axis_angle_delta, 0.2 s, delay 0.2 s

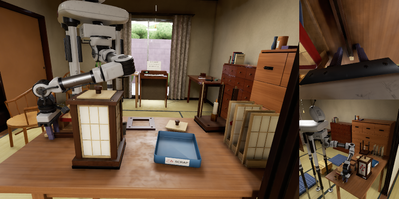R 543 -316 18, -9 5 -99, 89 -44 -11, 41. Base. Camera 1342 -272 386, -83 49 -27, 50 87 3

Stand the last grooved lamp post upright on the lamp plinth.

position: 0.0 0.0 -0.3; rotation: -0.43 -0.73 0.54 0.1; gripper: 0.1
base: 0.0 0.0 0.0
